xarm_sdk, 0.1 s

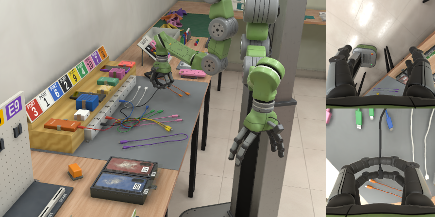R 246 -427 84, -1 -1 -100, 69 -73 0, 0, tips 18 -7 131, 18 6 131, -18 11 129, -18 -12 130. L 249 578 255, 0 0 -100, 100 10 0, 126, tips 18 74 147, 18 -74 147, -18 -74 147, -18 74 147. Base. Camera 847 1561 893, -27 -87 -41, -96 28 3
right.set_servo_cartesian([245.7, -426.9, 84.2, -180.0, 0.5, 43.3])
right.set_gripper_position(0)
right.move_thumb(18.0, -6.7, 130.6)
right.move_index(18.4, 5.6, 130.9)
right.move_middle(-18.4, 11.3, 129.4)
right.move_ring(-18.4, -12.4, 129.9)
left.set_servo_cartesian([249.4, 577.5, 255.3, 180.0, 0.0, 95.7])
left.set_gripper_position(850)
left.move_thumb(18.4, 74.0, 146.6)
left.move_index(18.4, -74.1, 146.5)
left.move_middle(-18.4, -74.1, 146.5)
left.move_ring(-18.4, 74.1, 146.5)
base.move(0.0, 0.0, 0.0)

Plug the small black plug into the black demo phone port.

right.set_servo_cartesian([284.5, -419.8, 88.0, -180.2, -0.1, 61.3])
right.set_gripper_position(1)
right.move_thumb(18.1, 13.9, 113.2)
right.move_index(18.4, -24.6, 103.1)
right.move_middle(-18.4, -17.5, 106.4)
right.move_ring(-18.4, 17.7, 105.8)
left.set_servo_cartesian([249.3, 577.7, 255.2, 180.0, 0.0, 95.7])
